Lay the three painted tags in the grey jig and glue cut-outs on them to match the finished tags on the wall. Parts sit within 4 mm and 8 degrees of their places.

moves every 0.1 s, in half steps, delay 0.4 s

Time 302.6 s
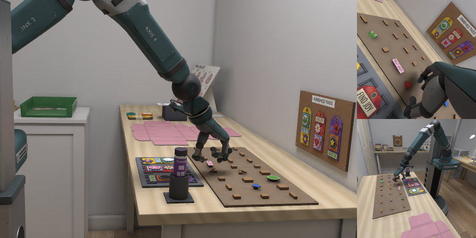C510 R522573521490599496592511539025t516519607i517574608m506544575e443458483

R498512499
R499508502
R495504502
R488502504501498498500
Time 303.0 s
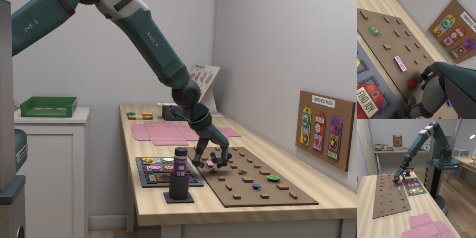C510 R522577521490599496592511539025t516519607i517574608m506544575e444460484

R485500505
R485500507500498500500
R485500507
R487498506500498500500
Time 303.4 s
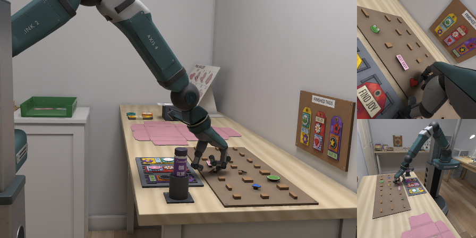C510 R522579521490599496591510539025t516519607i517575608m506544575e445461485

R492494503
R497490501t500505500i500495500
R504480506501500496500
R513472511504500491500i500495500
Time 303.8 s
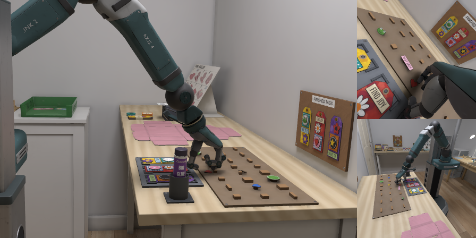C510 R518579523491600496591510540025t516519607i517575608m506544575e443459485

R518476513505498487500
R518486513505498487500t500498500i500499500
R511494511t500500499i500497499m500500499
Rt501501500i500499500
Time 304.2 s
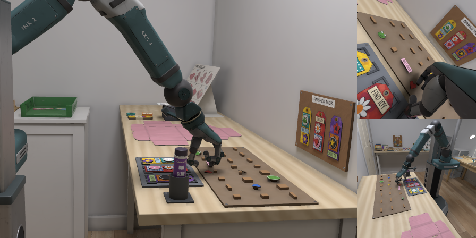C510 R519576524493600497591507541019t516523607i517570608m506544575e442458485

Rt500502499i500498499
Rt501501500i500501500
R500502500m500500501
R498512499
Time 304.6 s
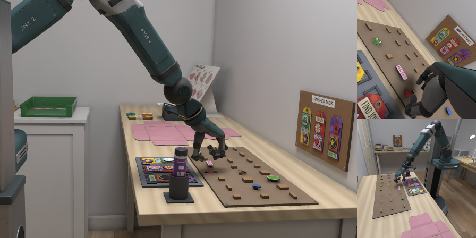C510 R522573526500600500591500542017t516523606i517568607m506544574e441457485

R498522499
R498528499
R500528500
R500524500
R500520500
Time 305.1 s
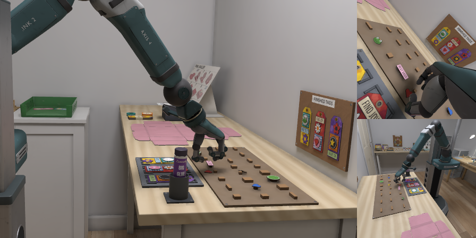C510 R522575526500600500591500542016t517525606i517568607m506544575e442458485

R498514499
R498510499
hold
R500502500
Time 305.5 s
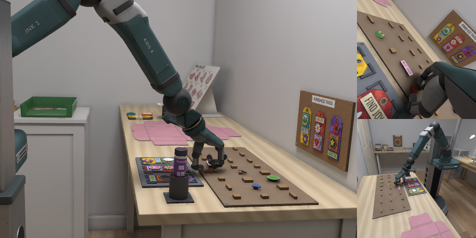C510 R522580526500600500591500542016t517525606i517568607m506544575e444461486

Rt500505500i500496501
hold
Ri500496501
Ri500495500
R498504499500500500500t500502500
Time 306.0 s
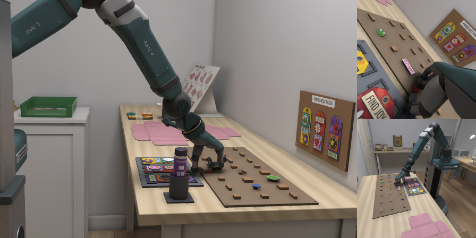C510 R521582526500600500591500542016t517525606i517568607m506544575e445462487

Rt500502500i500495500
Rt500498500i500499500
Rt500501499i500498499m500500498
Rm500500497
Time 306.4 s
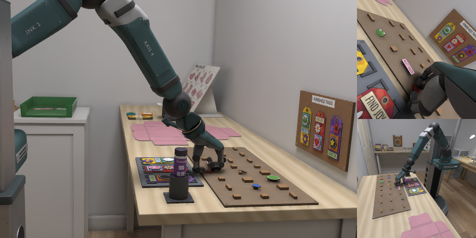C510 R522582526500600500591500542009t518530606i518564607m506544575e445462487

Rt500503499i500497499m500500497
Rm500500497
Rm500500497
Rm500500497
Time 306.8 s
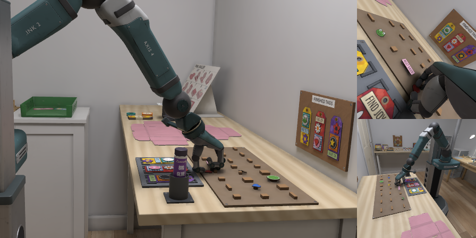C510 R522582526500600500591500542008t517529606i518562607m506544574e445462487

R501502498
R501494498m500500497
R500486500
R500474500
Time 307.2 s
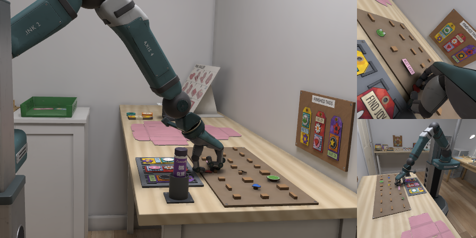C510 R521582526500600500591500542008t517530606i518562607m507544570e445462487

R500468500
R500468500
R500472500
R500482500
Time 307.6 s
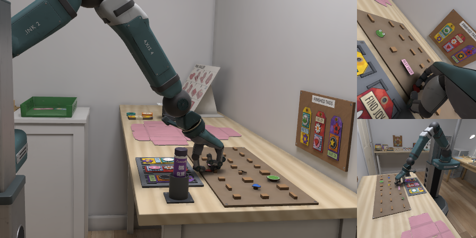C510 R522581526500600500591500542007t517531606i518562608m507544567e444461486

hold
hold
hold
B504500500
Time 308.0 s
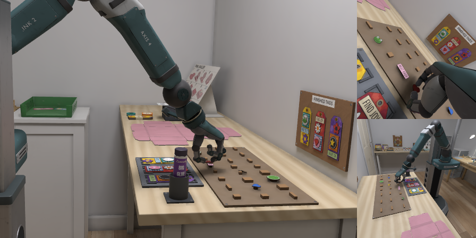C510 R522574526500600500591500542007t517531606i518562608m507544566e441457485

B514500500
B528500500
B541500500
B551500500
B557500500
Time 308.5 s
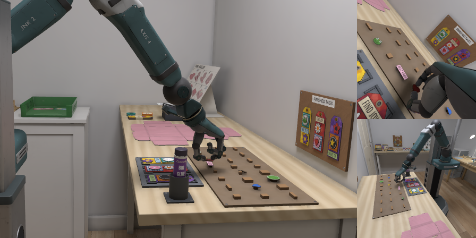C510 R521573526500600500591500542007t517531606i518562608m507544566e441457485

B560500500
B557500500
B551500500
B541500500
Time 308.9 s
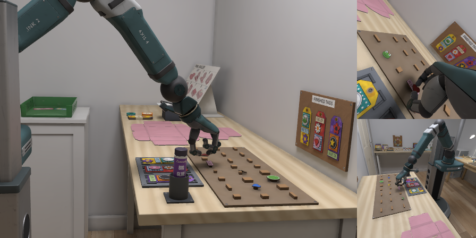C510 R519573543500600500591500542007t517531606i518562608m507544566e438457502

B528500500
B514500500
hold
hold
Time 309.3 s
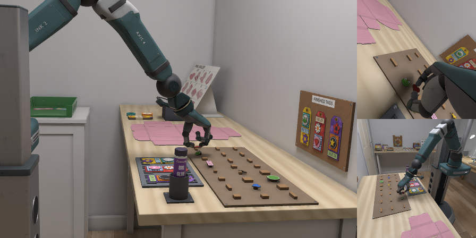C510 R515573567500600500591500542007t517531606i518562608m507544566e434457526

hold
hold
hold
hold
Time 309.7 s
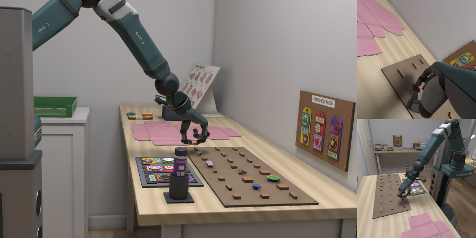C510 R514573575500600500591500542007t517531606i518562608m507544566e433457534

R490500486500502500500
R481500471500504500500
R469500452500506500500
R460502436500508500500
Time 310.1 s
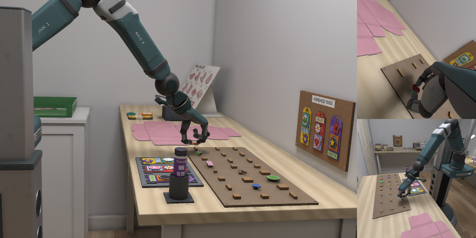C510 R514573575500600500591500542007t517531606i518562608m507544566e433457534

R453502427500510500500
R449500421500512500500
R447500418499512502500
R448502416497512501500
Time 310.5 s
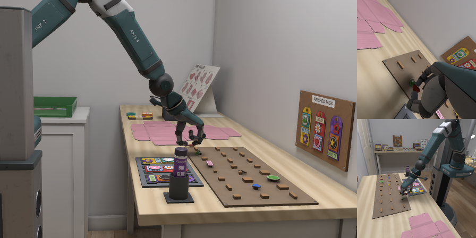C510 R509573567500600500592500539007t517531606i518562608m507544566e431454531

R451502415499514502500
R450502417499516502500
R452502422500516500500
R458502431498514499500
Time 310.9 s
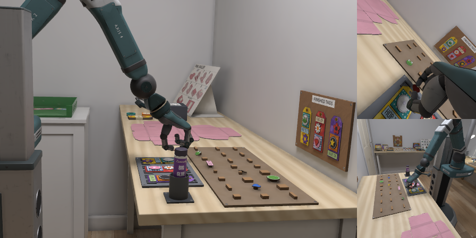C510 R497574550500600500595500531007t517531606i518562608m507544566e425448524

R471506446497510501500
R481510465499506502500
R492506482500504500500
hold
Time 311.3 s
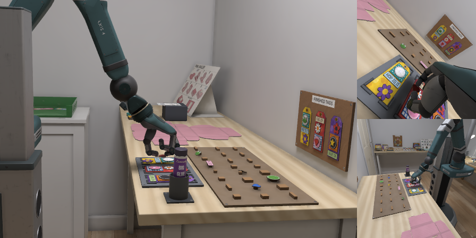C510 R487574534501600500598499519007t517531606i518562608m507544566e420443517

hold
hold
hold
hold
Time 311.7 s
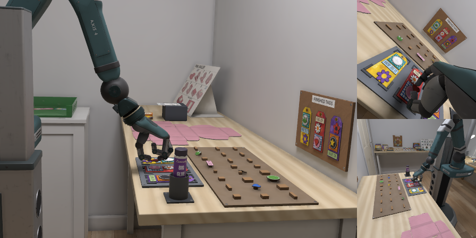C510 R483575527501600500599500515007t517531606i518562608m507544566e418442514

R501508498
R501516498499500502500
R501518498
R500516500
R500512500
R500510500t501501500i501497499
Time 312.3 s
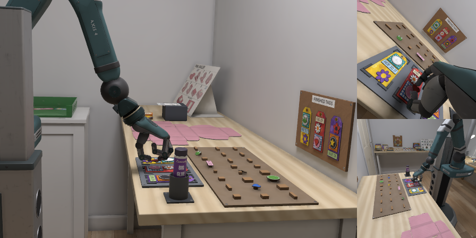C510 R483576527501600500599500515007t517531606i518562608m507544566e419443514

Rt500501500i500499500
Rt500499500i500501500
Rt499497500i499504500
Rt499495500i499505500
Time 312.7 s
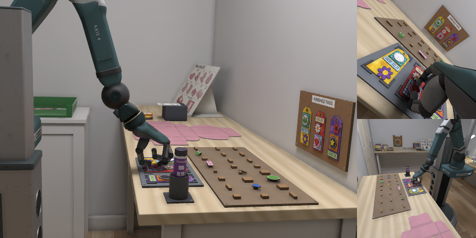C510 R483579527500600499599500515007t517531606i518562608m507544566e422445515

Ri500505500m500500503
Rt500498500i500503500m500500505
Rm500500506
Rm500500505
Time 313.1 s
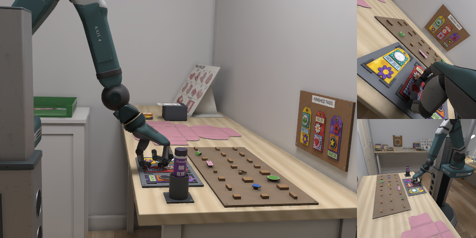C510 R483580527500600499599500515009t517529607i518564608m507544566e423445515

hold
hold
R500492500
R502482501t500494501i499505500
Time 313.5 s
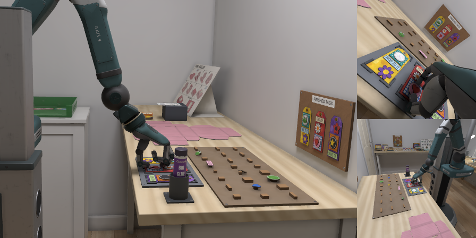C510 R483580527500600499599500515015t517526607i517568608m507544571e423445515

R505470508500498500500i499506500
R514462520499494502500t499495500
R532472544499490502500
R551488568500486504500t500499499
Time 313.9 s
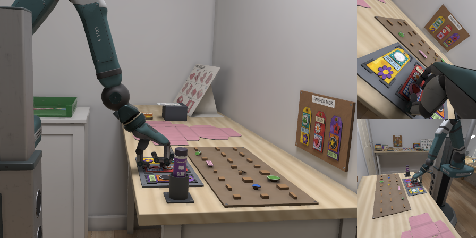C510 R483579527500600499599500515015t517525607i517568608m507544574e422445515

R562500585500484506500
R564502590500484506500
R563502592500484506500
R563502592500486506500
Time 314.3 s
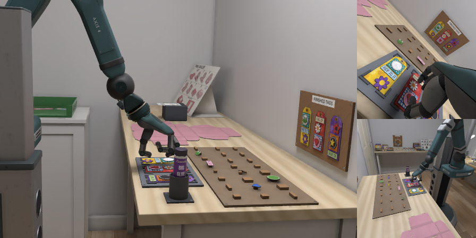C510 R487573532499600499598501519024t516519607i516574608m507544574e418442516

R562502590500488504500
R559500582499490504500
R544500566499492502500
R530502545500494500500
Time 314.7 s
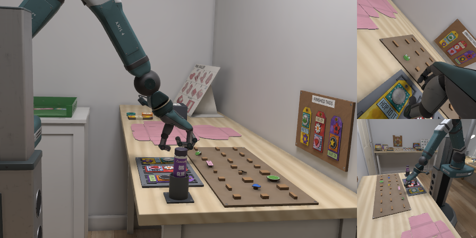C510 R501573550494600497595507531025t517519607i516574608m507544574e426448523

R514500525500498500500
hold
hold
hold
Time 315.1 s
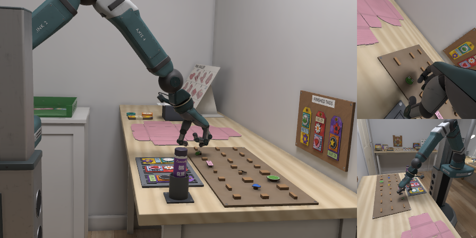C510 R513573567490599496592511538025t517519607i516574608m507544574e434457531

R500514500
R502526501
R502524501
R500518500
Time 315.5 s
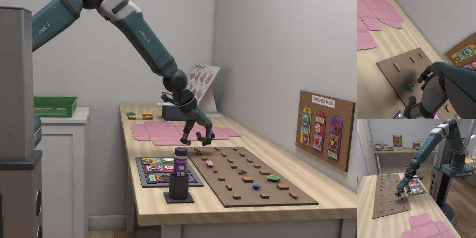C510 R515573570490599496591511539025t517519607i516574608m507544574e435458532

R498512499
R498508499
R494504500
R488502498
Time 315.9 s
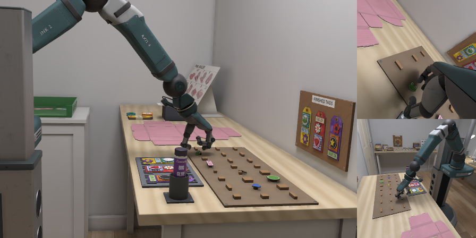C510 R515577570490599496591511539025t517519607i516574608m507544574e437460533

R484500496
R482500497500498500500i500498499
R482502497i501495499
R480502497i501492498
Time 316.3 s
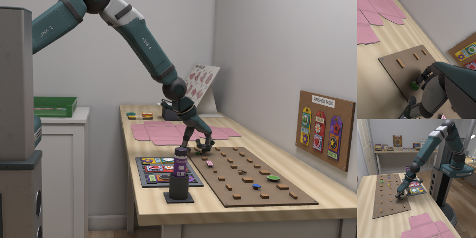C510 R514579570490599496591511539025t517519607i516575608m507544574e437461533

R484498498i502489498
R487494500i502486497
R492484503500498500500i503483496
R501474509501498496500i503481495
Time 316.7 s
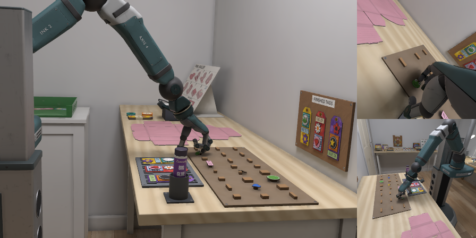C510 R512579570491600496591510539029t517519607i515582609m507544574e436459533

R516476521505498487500i501494498
R533490532509496482500i499504501
R538496536510496480500i499506502
R536494535509498482500
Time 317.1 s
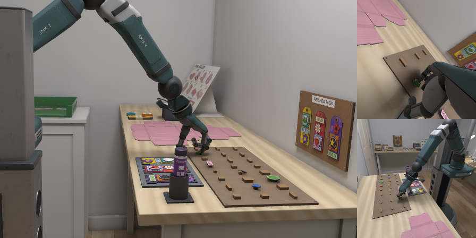C510 R511578570491599496591510539026t517519607i516576608m507544574e435458533

R528494528508498484500
R520498520504498489500
R510498512502498494500i500501500
hold
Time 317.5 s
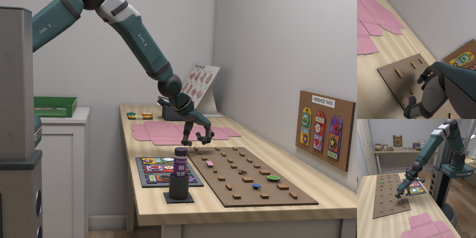C510 R517574576502600501591497542024t517519607i517572607m507544574e435459534

hold
hold
R499500480500504500500t500505500i500495500
R498500459499508502500
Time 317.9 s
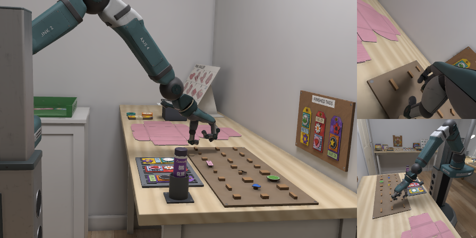C510 R522573581510599505590489543025t517519607i516574607m507544574e436461536

R497500435499510504500t500504500
R496500413498514506500i500496500
R497498401498516506500t500502500
R495498393498518506500t500502500i500498500
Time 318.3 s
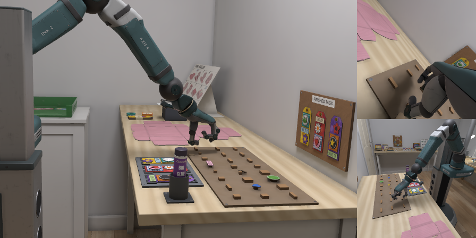C510 R522573578510599505590489541022t517521607i517572607m507544574e436461535

R496500392497520507500t500499500
R496500392497520507500t500501499i500497499m500500498
R495500395497518507500t500500499i500499500m499500500
R496500402498518506500t500503499i500498499m500500498
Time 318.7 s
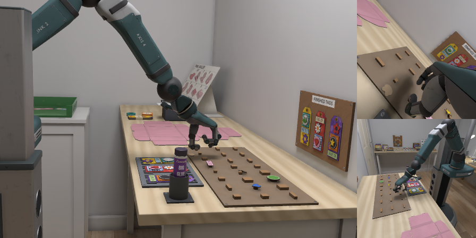C510 R521573559507600502595492531016t517525607i517568607m507544574e436457528

R497500422498514506500t501501501i500501501m500500502
R500500444499510504500
R501500470499506502500m500500502
R500500487i500501500
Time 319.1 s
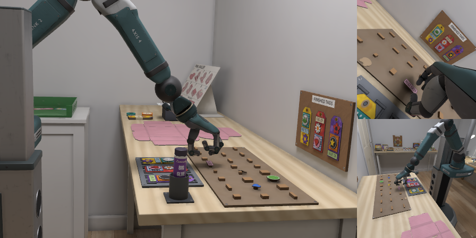C510 R520573537502600501599498517014t517525606i517566607m506543573e434454519

hold
hold
B501500500
B508500500
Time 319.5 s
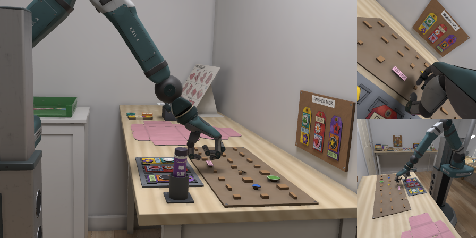C510 R519573527500600500599500510013t518527607i517567608m506543574e434453514

B521500500
B536500500
B548500499
B555500499
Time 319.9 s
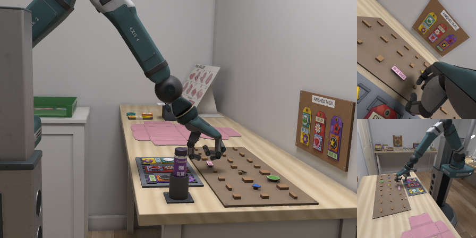C510 R519573527500600500599500510014t518527607i517567608m506543575e434453514

B557500499
B555500500
B549500500
B539500500
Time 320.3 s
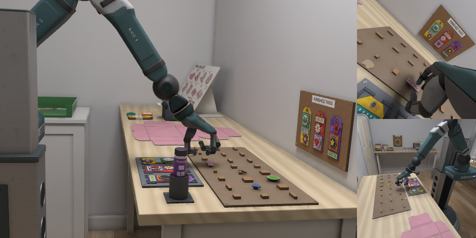C510 R517573544500600500599500510014t518527607i517567608m506543575e432453528

B525500500
B510500500
hold
hold
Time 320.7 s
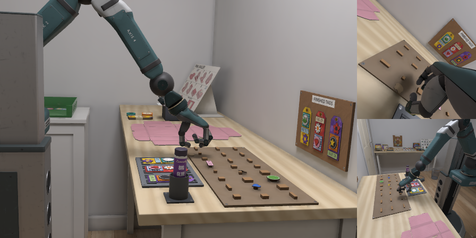C510 R513573566500600500599500510014t518527607i517567608m506543575e428453552

hold
hold
hold
hold
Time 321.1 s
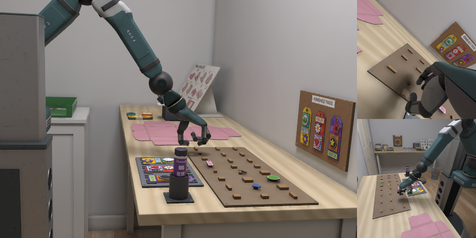C510 R512573570500600500599500510014t518527607i517567608m506543575e427453558

R499510502502502501500t500502499i500498499m500500499
R499522502502504501500t500504499i500497499m500500497
R501528503504504500500t500502499i500499500m500500499
R501526503504504500500t500502499i500498499m500500498
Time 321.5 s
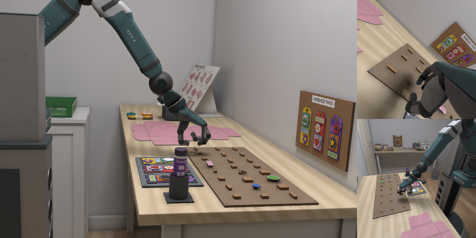C510 R512573570500600500599500510014t518527607i517567608m506543575e427453558

R499524502t500498500i500501500m500500502
R498520499t499500500i500498500m500500501
R500514500500500500500t500499501i500500501m500500502
R500512500
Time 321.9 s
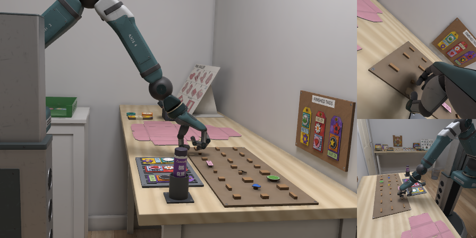C510 R512578571500600502600500507010t518529606i517565607m506543573e429455558

hold
Rt500505500i500497502
hold
hold
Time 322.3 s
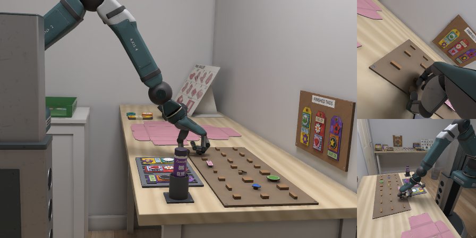C510 R512581571501600503600499507010t517529606i518564606m506543574e432457558

Rt500503500i500497502
hold
Rt500498500i500501501
Rt500500499i500498499m500500499
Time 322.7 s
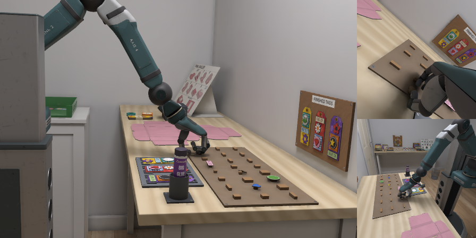C510 R513581571501600503600499506005t518533606i518561607m506543574e432458558

Rt500501499m500500497
Ri500497499
Rm500500497
Rm500500497
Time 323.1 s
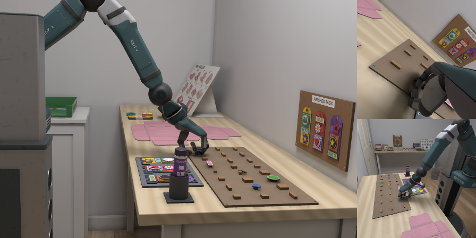C510 R512582571500600503600499506002t518534606i518560608m506543574e432458558

Rm500500497
Rt500501500m500500497
Ri500498499
Rm500501498
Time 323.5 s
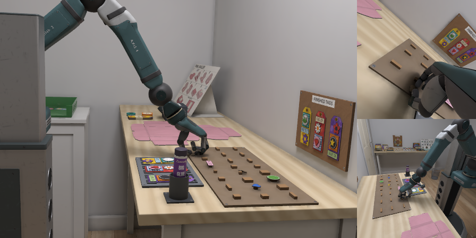C510 R513582571500600503600500506000t518536605i518558607m507543571e432458558

R498502499
R498502495i500498500
R502502490500502500500
R505502487i500498500
R508502486500502500500t500500501i500499500
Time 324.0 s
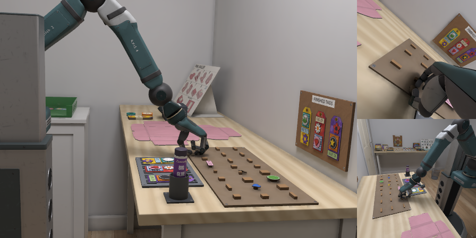C510 R513582571500600503600500506000t518537605i518558607m507544567e432458558

R508500484500502500500t500498502i500502501m500499508
R508500486500502500500t500498503
R507502488500502500500t500497503
R505498491
